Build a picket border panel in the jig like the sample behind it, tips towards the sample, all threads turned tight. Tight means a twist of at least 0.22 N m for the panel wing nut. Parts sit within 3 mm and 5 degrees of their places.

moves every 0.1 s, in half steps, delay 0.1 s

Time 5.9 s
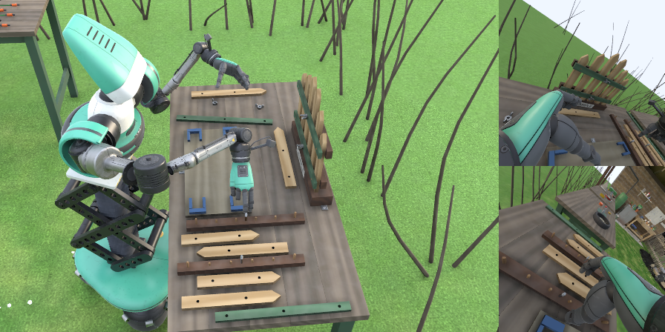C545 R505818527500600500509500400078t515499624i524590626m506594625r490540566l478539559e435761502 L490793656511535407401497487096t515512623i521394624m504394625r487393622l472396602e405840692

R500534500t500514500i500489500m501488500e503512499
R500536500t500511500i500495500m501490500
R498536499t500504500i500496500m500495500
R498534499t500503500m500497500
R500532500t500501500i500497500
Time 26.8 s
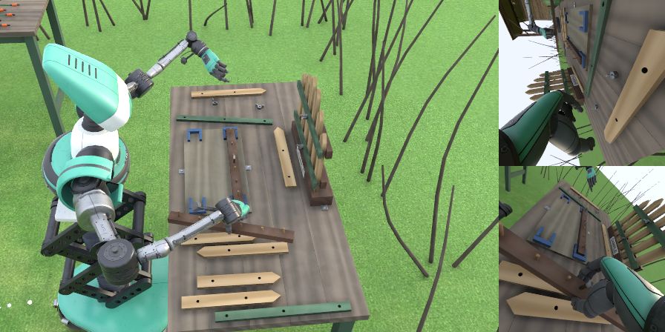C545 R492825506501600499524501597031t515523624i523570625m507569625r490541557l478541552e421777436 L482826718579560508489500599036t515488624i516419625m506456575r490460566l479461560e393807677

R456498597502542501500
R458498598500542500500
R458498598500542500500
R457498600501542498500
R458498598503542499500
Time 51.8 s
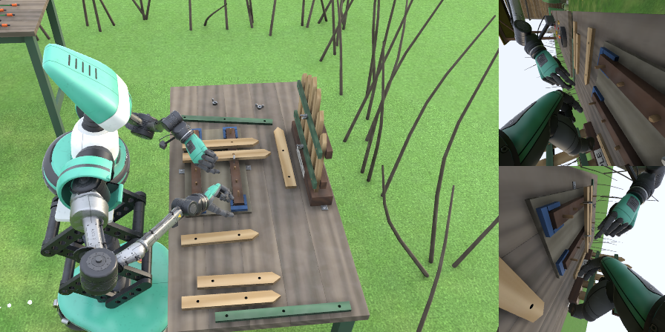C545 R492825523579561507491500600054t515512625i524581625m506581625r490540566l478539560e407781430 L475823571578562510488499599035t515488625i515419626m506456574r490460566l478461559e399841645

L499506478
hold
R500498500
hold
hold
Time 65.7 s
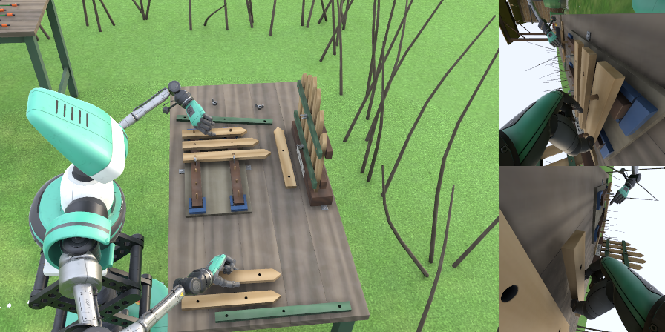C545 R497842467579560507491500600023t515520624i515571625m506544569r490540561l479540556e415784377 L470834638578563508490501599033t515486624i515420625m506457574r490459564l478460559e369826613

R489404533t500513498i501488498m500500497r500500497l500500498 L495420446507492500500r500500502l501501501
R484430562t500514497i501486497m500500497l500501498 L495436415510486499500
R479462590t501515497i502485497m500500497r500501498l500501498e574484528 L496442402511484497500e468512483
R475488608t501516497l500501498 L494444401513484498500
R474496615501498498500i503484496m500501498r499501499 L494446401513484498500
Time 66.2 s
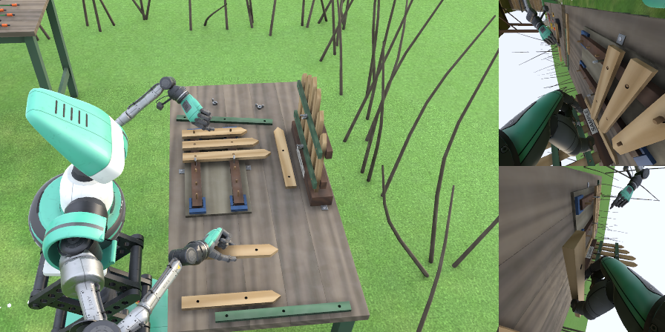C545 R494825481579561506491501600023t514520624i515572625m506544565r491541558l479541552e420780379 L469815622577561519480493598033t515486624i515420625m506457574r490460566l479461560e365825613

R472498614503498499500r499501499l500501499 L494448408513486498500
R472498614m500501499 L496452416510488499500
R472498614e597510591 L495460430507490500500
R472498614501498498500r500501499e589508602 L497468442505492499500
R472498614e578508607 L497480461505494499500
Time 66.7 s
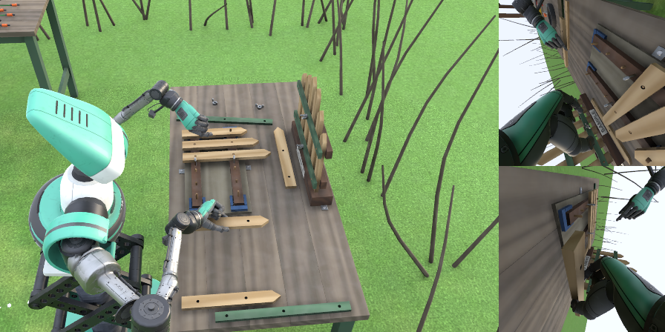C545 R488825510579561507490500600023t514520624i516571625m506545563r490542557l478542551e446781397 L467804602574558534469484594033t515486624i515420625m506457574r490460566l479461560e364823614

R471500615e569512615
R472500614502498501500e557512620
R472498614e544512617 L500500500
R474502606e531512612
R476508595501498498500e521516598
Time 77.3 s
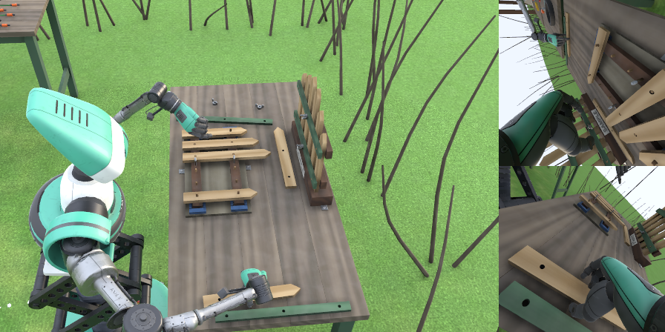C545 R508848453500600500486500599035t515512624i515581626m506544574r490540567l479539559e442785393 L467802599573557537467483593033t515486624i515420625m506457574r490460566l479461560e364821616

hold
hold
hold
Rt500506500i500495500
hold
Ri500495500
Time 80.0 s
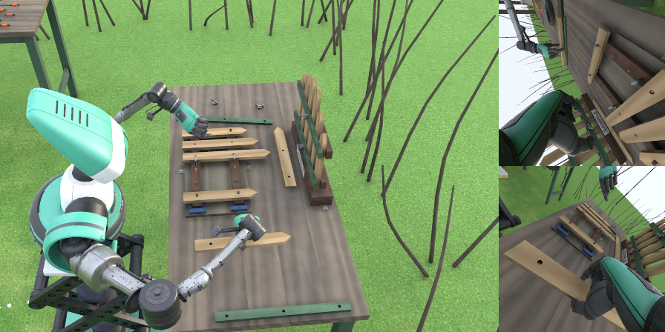C545 R502825491501600499488501599023t515520624i515572625m507545563r490542556l478542551e452775404 L467802599573557537467483593033t515486624i515420625m506457574r490460566l479461560e365821616

R475500613501502498500e535492563
R475500613503504499500e534490569
R475500613e530488574
R475498613e527488579
R473498612500502500500e525490587
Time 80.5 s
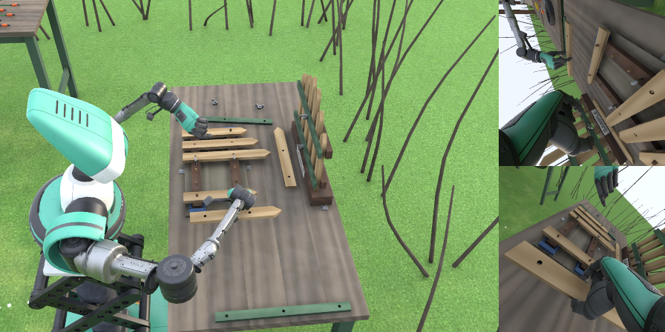C545 R496825519501600500490500599023t515520624i515572625m507545563r490542556l478542551e460773420 L467802599573557537467482593033t515486624i515420625m506457574r490460566l479461560e365821616

R475500613e520492591
R474498615501502498500e514492594
R474500615501502498500e508498596
R475498613e502498599
R476500611503502499500e496502600
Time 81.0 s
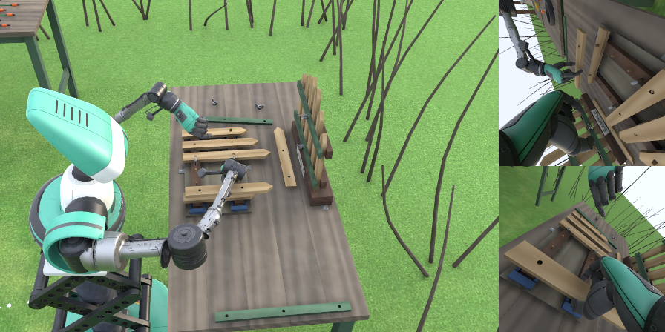C545 R490825548501600500491500600023t515520624i515572625m507545563r490542556l478542551e465771444 L467802599573557537467482593033t515486624i515420625m506457574r490460566l479461560e364821616

R478506603e490506592
R481520587501502498500e489524582
R488534560501502498500e491540558
R496544530e496550526
R501538505e501542503
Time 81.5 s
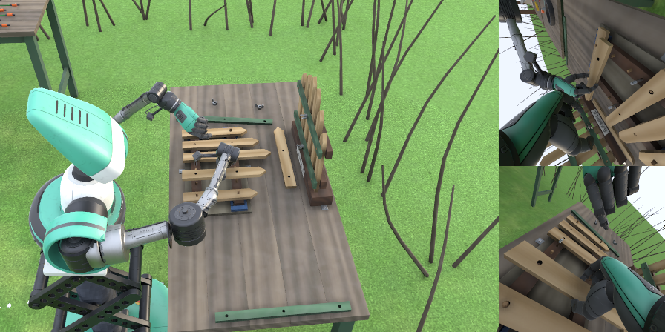C545 R485830570501600500492500600023t515520624i515572625m507545563r490542556l478542551e463775466 L467802599573557537467483593033t515486624i515420625m506457574r490460566l479461560e365821616

R502522497
hold
hold
hold
Rt500514498m500500499r500501500l501499502
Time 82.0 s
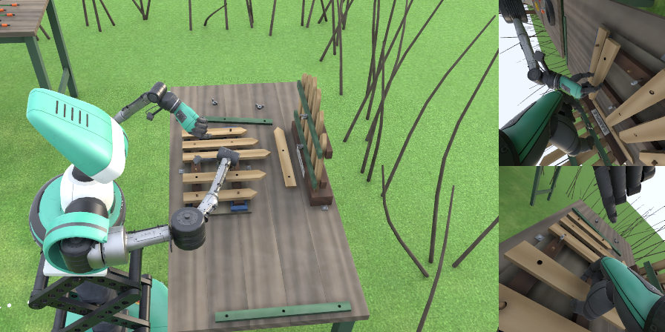C545 R485834570502600501492499600023t515520624i515572625m507545563r490542556l478542551e463781466 L467802599573557537467483593033t515486624i515420625m506457574r490460566l479461560e365821616

hold
hold
Rl501499502
hold
hold
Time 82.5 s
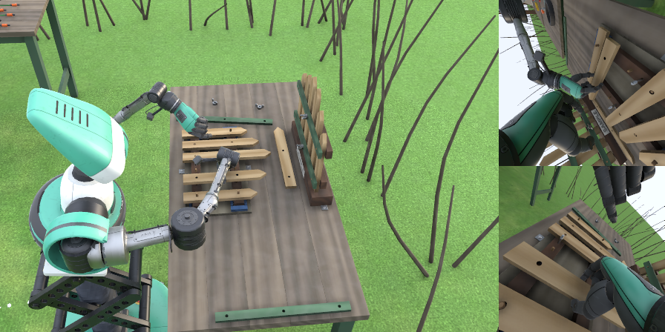C545 R485834570502600501492499600023t514520624i515572625m507545562r490543557l479541553e463781466 L467802599573557537467483593033t515486624i515420625m506457574r490460566l479461560e365821616

hold
hold
hold
R498508499500502500500
R497516498499502502500
R497520498
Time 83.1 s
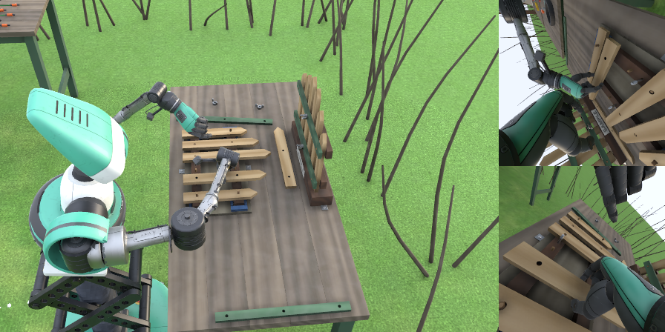C545 R485835570502600501493500600023t514520624i515572625m507545562r490543557l479540553e463781466 L467802599573557537467483593033t515486624i515420625m506457574r490460566l479461560e365821616

R498518499
R500518500e498524499
R500518500e498528499
R500514500
hold
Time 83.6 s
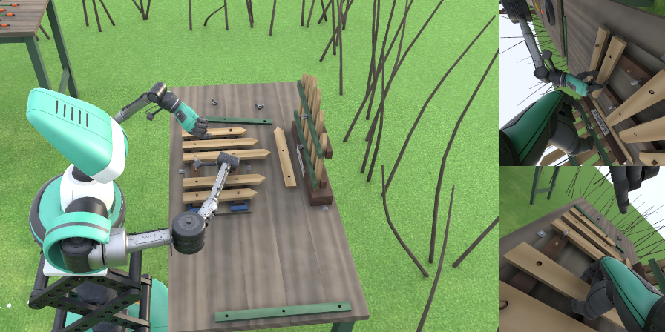C545 R485840569501600500493500600023t514520624i515572625m507545562r490543557l479540554e463785466 L467802599573557537467483593033t515486624i515420625m506457574r490460566l479461560e365821616

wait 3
R500502500t500507499i501493499l500499501 Lt500502500i500498500
Rt501500500i500499500l500500501
Rt500499500i500501500l500501500 Li500499500
Rt500498500i500502500l500501500
Rt500498500i500502500
Rt500497500i500502500
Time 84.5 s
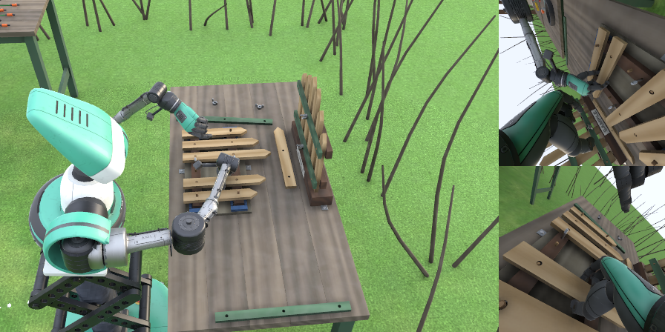C545 R485841569501600500493500600027t514518624i515575625m507545562r490543556l478541554e463786466 L467802599573557537467483593036t515488624i515419625m506457574r490460566l479461560e365821616

Rt500496500i500505500m500499504r500498503l501499502
Rm500499506r500499503l501498503
Rt501498500m500500506r500498507l501499504
Rm500500506l500500503
R500486500m500500506r500500504l500500502
R498466499r500500502l500500502
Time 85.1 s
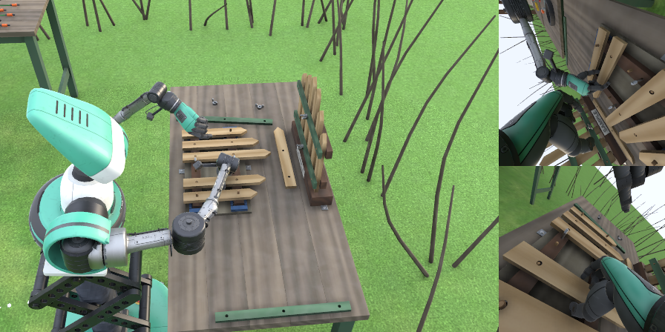C545 R485841569501600500493500600033t515514624i515579625m507544569r490541563l479539558e463786466 L467802599573557537467483593036t515488624i515419625m506457574r490460566l479461560e365821616

R499440497r500500502
R500418493501500498500
R509426468500500496500e508458467 L508500498498496503500
R521456429500500488500m500500501e513468427 L524504495496486507500
R533488398500500484500e515482397 L541510490491476511500
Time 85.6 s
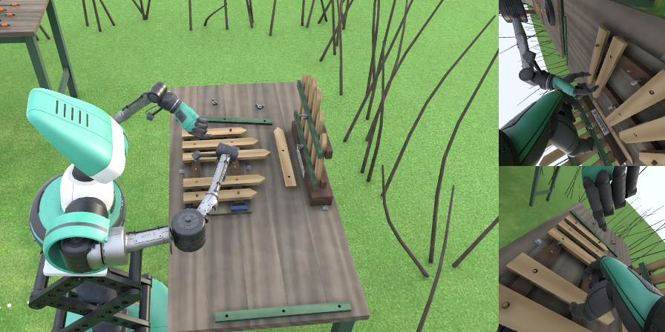C545 R485826568502600501493500600033t515514624i515579625m507544574r490541565l478539560e464779463 L467802599573558537467483593036t515488624i515419625m506457574r490460566l479461560e365820616

R535500386501500482500e507492386 L555514486489470514500
R537502387501500482500e499494388 L561514483485468517500
R535500390501500482500e490496392 L564512487485466517500
R533504389500500481500e484498395 L562516486484466516500
R533498389500498481500 L564514487483466513500
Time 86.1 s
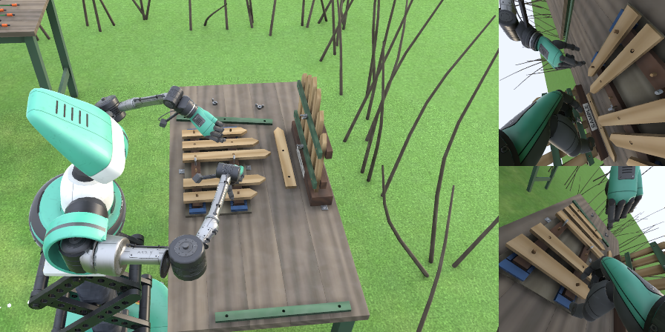C545 R494825541517598502493499600033t515514624i515579625m507544575r490541566l478539560e465777436 L480806596553571546447485583036t515488624i515419625m506457574r490460566l479461560e375800627

R533502389501500482500 L564516487481464512500
R535500390501500482500 L563514488481464512500e562328481
R535500390501500482500 L564516487479466511500e574364465
R535500390500500481500 L565518485478468510500e580404459
R535500390500500481500 L566516486478466510500e581430458
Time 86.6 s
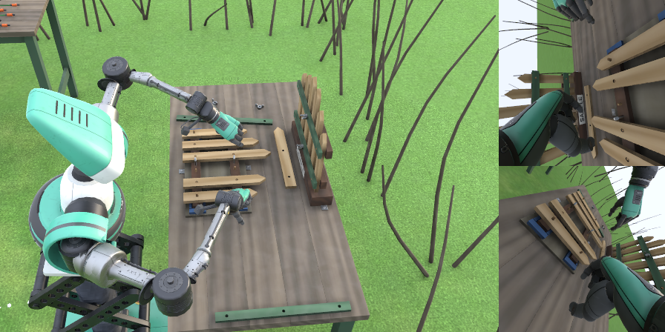C545 R503825513533594503493500600033t515514624i515579625m507544575r490541566l478539560e457778412 L494811594529583548425488565036t515488624i515419625m506457574r490460566l479461560e389759627

R535502390501500482500 L564518487476466509500e578454458
R535502390501498482500 L565518488477466507500e575470461
R535500390501498482500 L564518489476466505500
R534500392501500482500 L563518488476466505500
R535502390501500482500 L563518488475466504500
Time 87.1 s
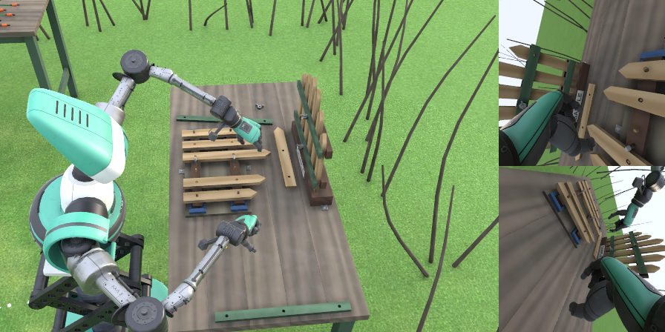C545 R512825485548587504492500600033t515514624i515579625m507544575r490541566l478539560e443781393 L510815591509592537410492542036t515488624i515419625m506457574r490460566l479461560e409747616

R537502391500500481500e442504456 L563518491476466502500
R537500391501500479500e444500462 L563520491477466500500
R537500391502500480500 L561520492478466498500
R535500390501500482500 L561518492476466497500
R535502390501498482500 L558516493477470496500
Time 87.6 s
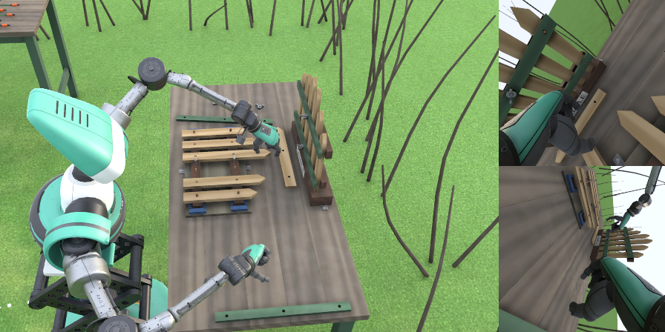C545 R521825458562578505492500600033t515514624i515579625m507544575r490541566l478539560e428782383 L525821588498598519401496515036t515488624i515419625m506457574r490460566l479461560e424749607

R537502391502498480500 L552516494479472497500
R537502391502500480500 L544514493483476497500
R537500391502500480500 L535512495486480496500
R533500398501500482500 L524508495491486495500
R531502409500500484500
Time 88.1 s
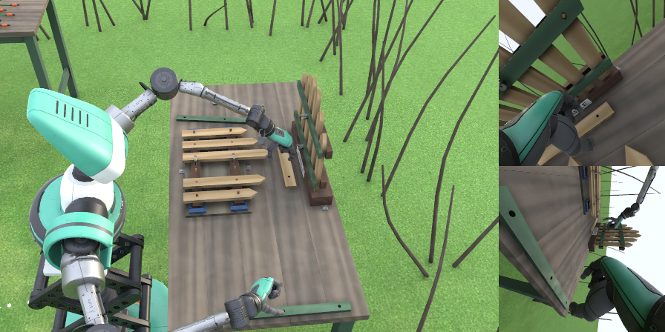C545 R530825430574567506492500600033t515514624i515579625m507544575r490541566l478539560e420784379 L537825586498600501400498492036t515488624i515419625m506457574r490460566l479461560e434754601

R525502422499500486500 L502500501
R521502438500500488500
R513502459501500491500
R507502481
hold
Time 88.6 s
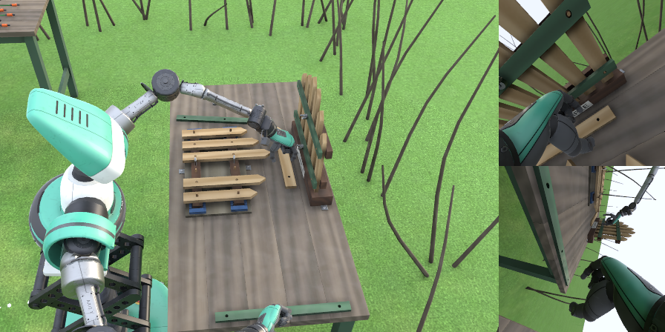C545 R536825412581559506492501600033t515514624i515579625m507544575r490541566l478539560e419786379 L539825586500600500401500489036t515488624i515419625m506457574r490460566l479461560e434755600

hold
hold
hold
hold
B500505500
B500516500
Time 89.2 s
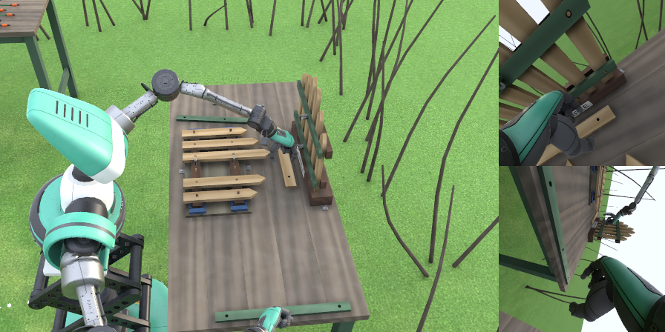C545 R536826411581558506492501600033t515514624i515579625m507544575r490541566l478539560e419786379 L539825586500600500401500489036t515488624i515419625m506457574r490460566l479461560e434755600

L499500502 B500531500
B499544500
B499551500
B499551499
B500543499
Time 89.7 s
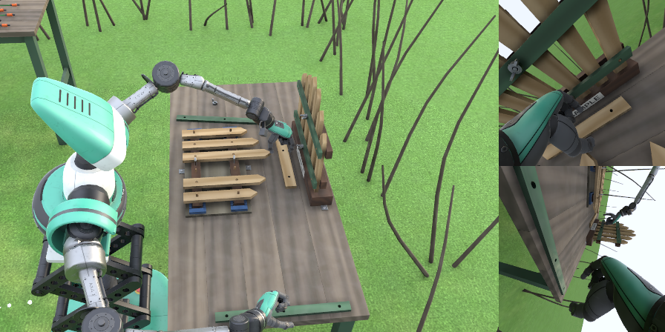C545 R534826426581559506492501600033t515514624i515579625m507544575r490541566l478539560e417786394 L537825601500600500401500489036t515488624i515419625m506457574r490460566l479461560e432755616

B500529499
B500512500
hold
hold
hold
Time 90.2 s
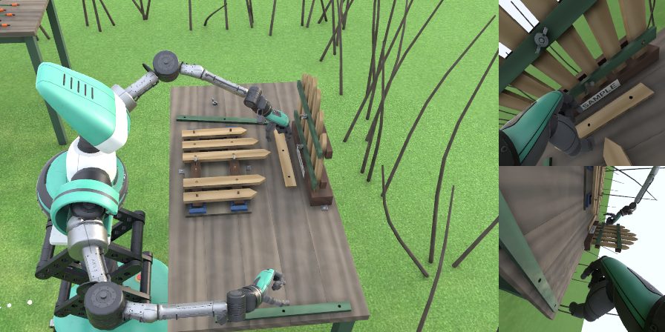C545 R533825440581559506492501600033t515514624i515579625m507544575r490541566l478539560e416786407 L536825614500600499401500490036t515488624i515419625m506457574r490460566l479461560e431755628

hold
hold
hold
hold
hold
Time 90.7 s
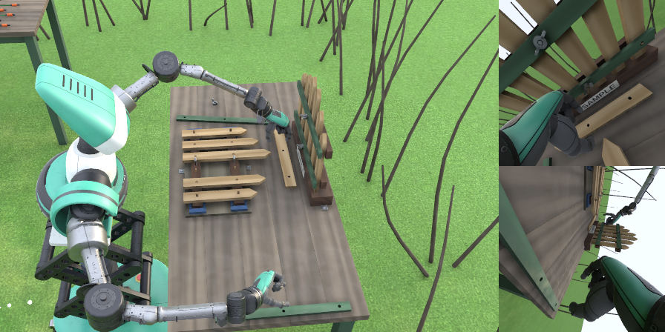C545 R533825439581559506492501600033t515514624i515579625m507544575r490541566l478539560e416786407 L536825614500600500401500489036t515488624i515419625m506457574r490460566l479461560e431755628

hold
L503502502
L525514505
Re500498500 L544530508e534558485
L543560507e533580492
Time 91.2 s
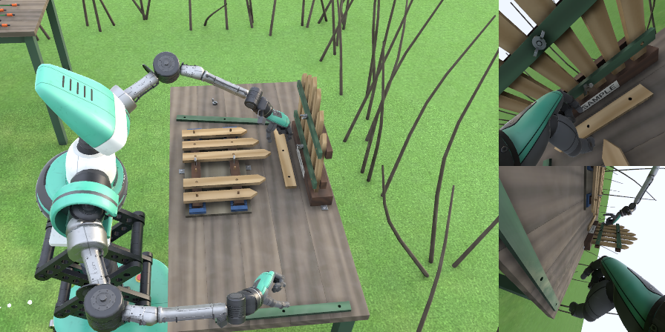C545 R532825439581558506492501600033t515514624i515579625m507544575r490541566l478539560e416786407 L537826614500600500401500490036t515488624i515419625m506457574r490460566l479461560e433756627

L524572507e519570500
L507548504
hold
hold
hold
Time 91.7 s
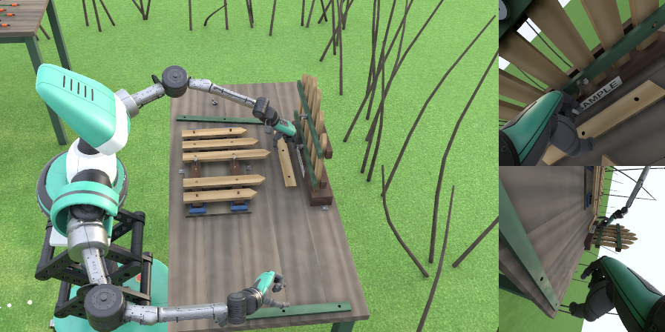C545 R533826439581559506492501600033t515514624i515579625m507544575r490541566l478539560e416785407 L543837615499600500401499490036t515488624i515419625m506457574r490460566l479461560e438769626

hold
L502502501
L500498500
R498496499
Re499514497 L498494499e498504508
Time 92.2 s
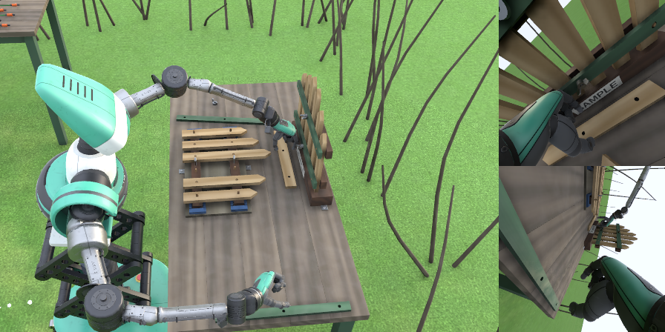C545 R533826439581559506492501600033t515514624i515579625m507544575r490541566l478539560e416785407 L543837615500600500401500490036t515488624i515419625m506457574r490460566l479461560e438769626

R498496499e498524496 Le497512512
Re499534495 Le498518515
Re498530496 Le496514514
R499500502e500532496 L500498500e499520513
R498498499e499526497 L500496500e497518512
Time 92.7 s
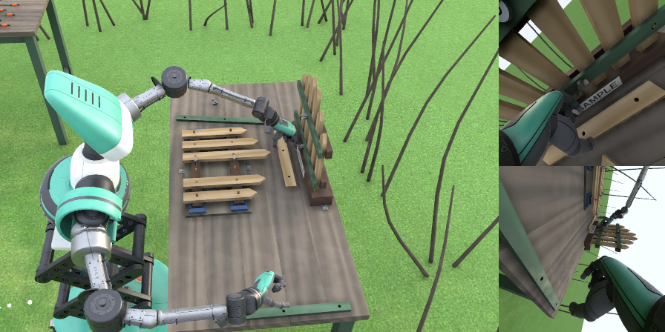C545 R533826439581559506492501600033t515514624i515579625m507544575r490541566l478539560e416791406 L543838615500600500401500490036t515488624i515419625m506457574r490460566l479461560e437771628

R498502499e501524498 Le499516509
hold
hold
hold
hold
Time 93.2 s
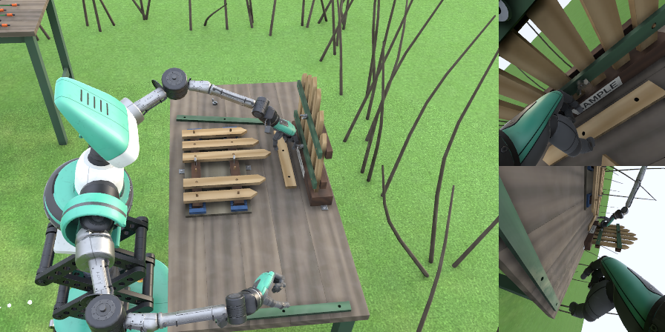C545 R533825439581558506492501600033t515514624i515579625m507544575r490541566l478539560e415795405 L543837615500600500401500490036t515488624i515419625m506457574r490460566l479461560e437774630

hold
hold
R500500500 L502520501
L503538499
L502550501500498500500
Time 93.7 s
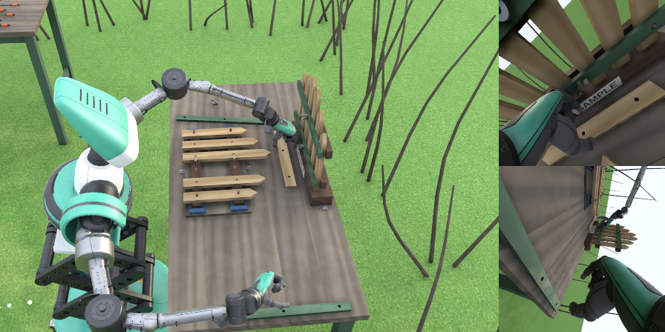C545 R533826439581558506492501600033t515514624i515579625m507544575r490541566l478539560e415795405 L543838615500600500401500490036t515488624i515419625m506457574r490460566l479461560e437774630

L503544499
L500536500
L498528499
L497516501
L500506500
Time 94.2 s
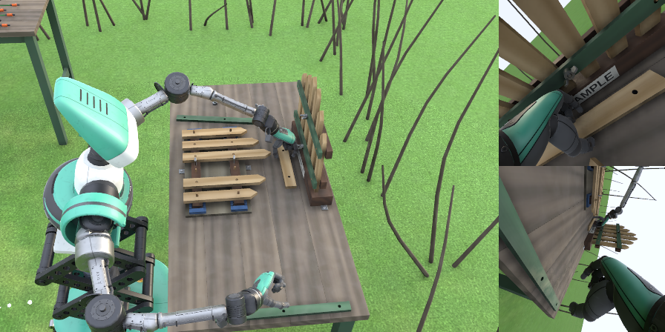C545 R533826439581558506492501600033t515514624i515579625m507544575r490541566l478539560e416795405 L544848615500600500401500489036t515488624i515419625m506457574r490460566l479461560e439778629

hold
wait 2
Lt500494500i500505500
hold
hold
Lt500496500i500505500
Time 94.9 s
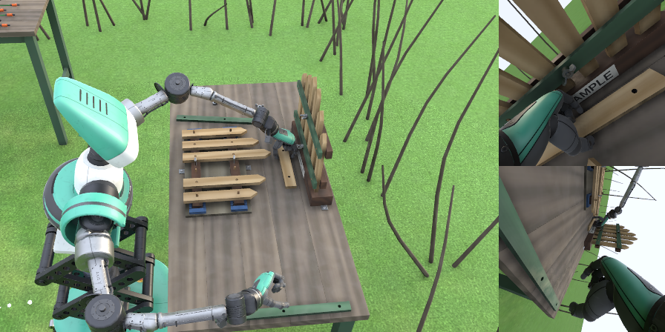C545 R533826439581558506492501600033t515514624i515579625m507544575r490541566l478539560e415795405 L544849615500600500401500489031t515484624i515421625m506457574r490460566l479461560e439778629

Lt500501500i500505500
Li500505500
Li500506500
Li500506500
Li500506499
